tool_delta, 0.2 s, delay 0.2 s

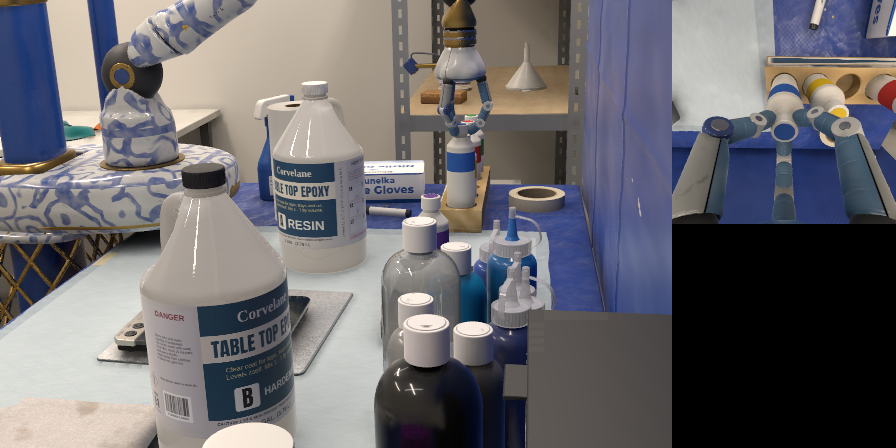R 215 311 1589, 0 100 -1, 67 1 75, 22, tips 0 -18 145, 17 9 145, -17 10 145. Base. Camera 503, -1 29 96, 100 5 0

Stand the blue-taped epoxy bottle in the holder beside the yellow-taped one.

R501500528500500500485t500522487i472484480m527484480 B500500500
